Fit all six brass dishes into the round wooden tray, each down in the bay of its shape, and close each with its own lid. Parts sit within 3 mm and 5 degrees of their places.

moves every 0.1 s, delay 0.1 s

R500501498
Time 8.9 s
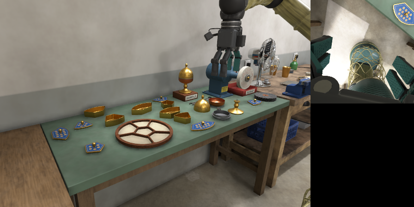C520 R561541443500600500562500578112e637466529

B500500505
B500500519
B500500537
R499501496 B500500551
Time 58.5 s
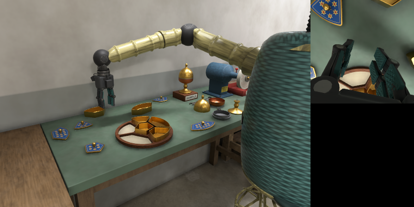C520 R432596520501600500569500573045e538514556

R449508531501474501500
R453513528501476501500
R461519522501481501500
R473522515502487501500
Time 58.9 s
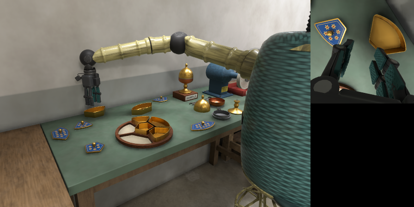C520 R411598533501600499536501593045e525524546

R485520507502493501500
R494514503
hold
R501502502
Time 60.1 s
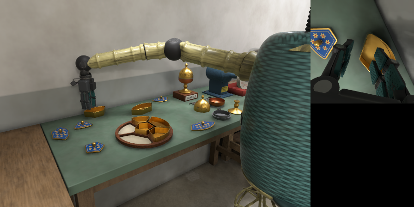C520 R404605538500600500524500597045e521531542

R493520499500501500477
R494526500
R495527500
R498520500
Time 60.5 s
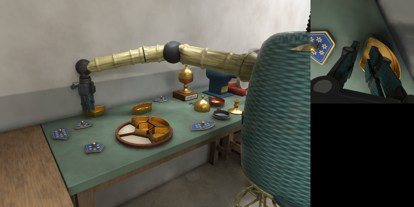C520 R403612538500600500525500597022e518535540

R500513500
R501505502
hold
hold
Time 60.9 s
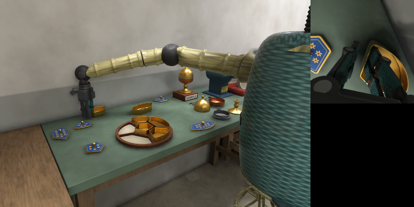C520 R402618537500600501525499597022e519537542

R503499502499500500478
hold
hold
R497503498
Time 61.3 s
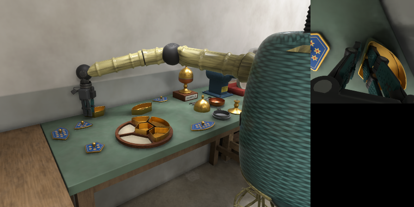C520 R403617538500600500525500597006e520537543

hold
hold
hold
hold
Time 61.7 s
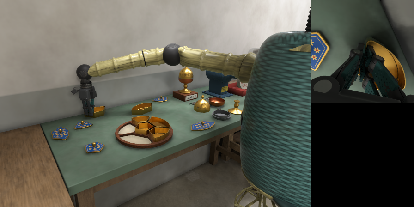C520 R403617538500600500525500597002e519537542

R495504497
R494504497
hold
hold
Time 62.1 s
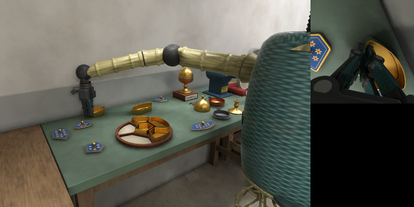C520 R403617538500600500525500597002e517538539

hold
hold
R496498498
R495490495
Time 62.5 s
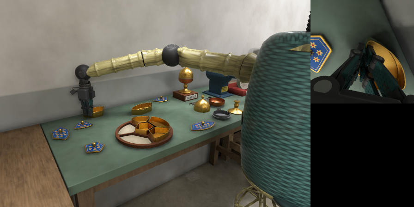C520 R402617537500600500525500597002e517538539

R502478490501498500500
R513469485501495500500
R526469477500492500500
R537474470499490499500
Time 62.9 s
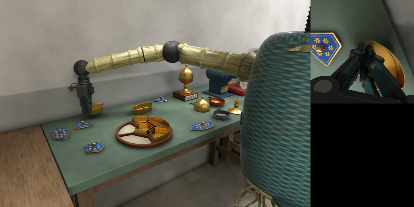C520 R403609533500600501522499598002e520532542

R544480467499489499500
R546483466499488499500
R545488463499487499500
R542493460500487499500
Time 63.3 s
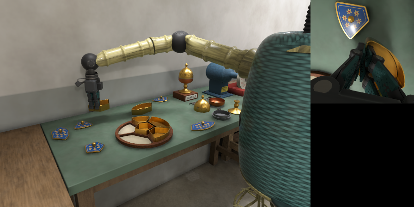C520 R421600518499600501506499600002e533521554

R539497458500487498500
R538500456500487498500
R536504456500488498500
R537506456500488498500
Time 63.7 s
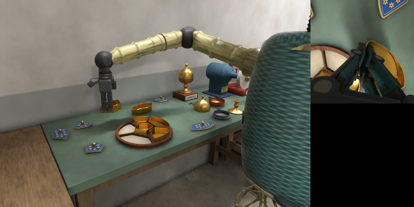C520 R441596502498600500486499599002e539515558

R538509462500488498500
R537512467500489499500
R529516475500491500500
R520519483499494499500
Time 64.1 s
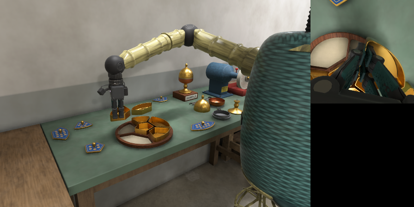C520 R457600485499600501469499595002e542513559

R509517491499497499500
R501513495
R497508497
R498505498
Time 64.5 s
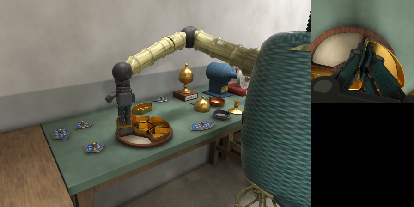C520 R463606480500600500464500593002e541516559

R499502500
hold
hold
hold
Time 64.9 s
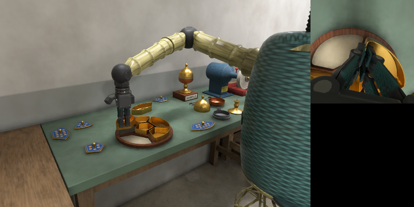C520 R462607480500600500464500593002e541516559

hold
hold
R500501500
R501500501501500500500
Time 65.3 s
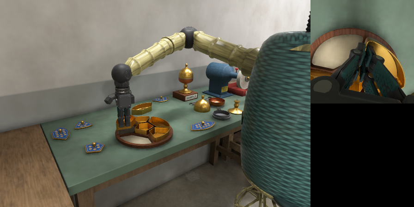C520 R462607480500600500464500593002e541516559

hold
hold
hold
R501501502500499500500
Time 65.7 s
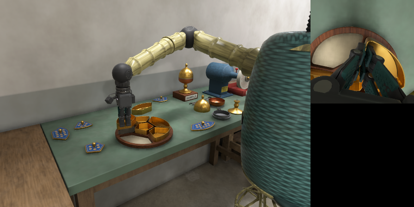C520 R463606480500600501464499593002e541516559

R503501504
R502503503500499500500
R500506500
R498510499
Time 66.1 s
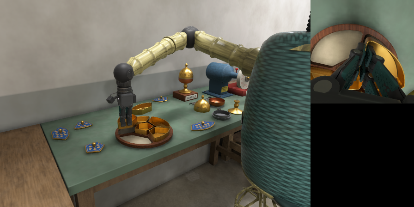C520 R464606482499600500463500593002e542516561

R498513499
R499513500
R499511500
R499509499
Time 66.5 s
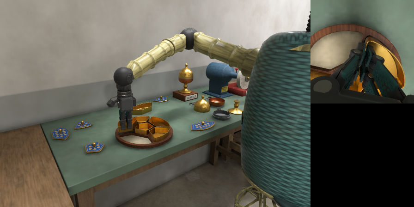C520 R464611481500600500462500593002e541518560

R498508499
R498508500
R499508500
R499506500
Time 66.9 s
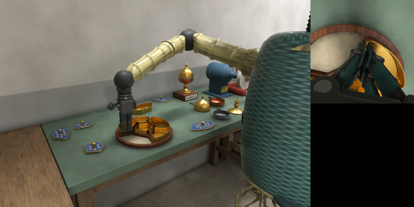C520 R464614481500600500463500593002e541520560

hold
R498502499
hold
hold
R499503500500500500514
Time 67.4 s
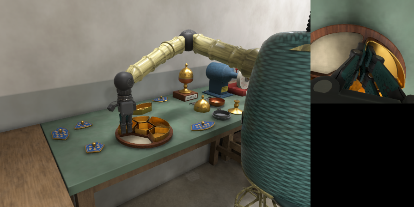C520 R464615481500600501463499593002e540520560

R499503500500500500507
hold
hold
R498500499500500500510
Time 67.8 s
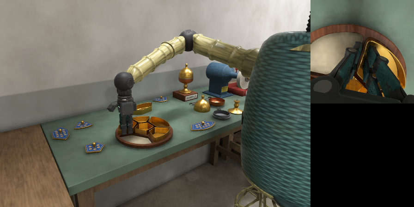C520 R464616482499600501463499593013e540520560

R498494499
R498486501500501499509
R499477506500505499500
R500472513500512500509
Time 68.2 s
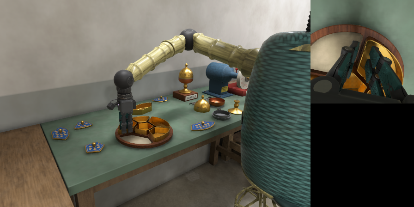C520 R464612482500600500463499593025e541519560

R501474525500523500500
R503479536500533499509
R502485542500538499500
R502489543500539500500
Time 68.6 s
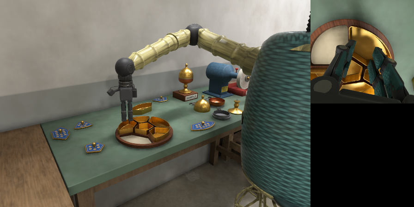C520 R465601492500600500495500600042e550512565

R502493543500539500500
R502495542500539499500
R502497542500539499500e537500520
R502497543500540500505
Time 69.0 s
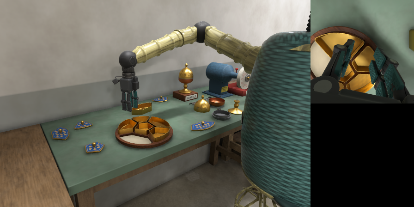C520 R467596511500600500553500585043e561509571

R502498543500540500500
R503500543501540500500
R502502543501539499497
R502503543500539499500
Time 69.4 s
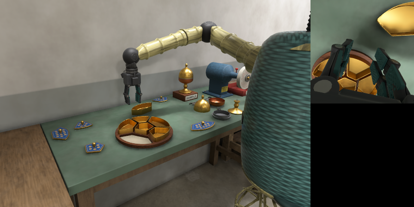C520 R468595530500600500592500539048e571509576

R502504543500539500500
R503506542501539500500
R502509543501539500500
R501512541500538500500
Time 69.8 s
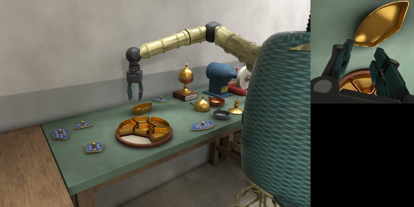C520 R470596549500600499598500480045e578509579

R502517534500532500500e522512511
R501520526501524500500
R500519515501514500500
R499514505501505500500
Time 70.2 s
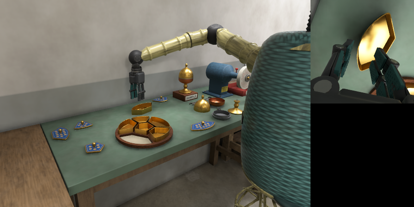C520 R471603565500600499577499436045e582513581

R499508501
R499503500500500500500
hold
R498502499
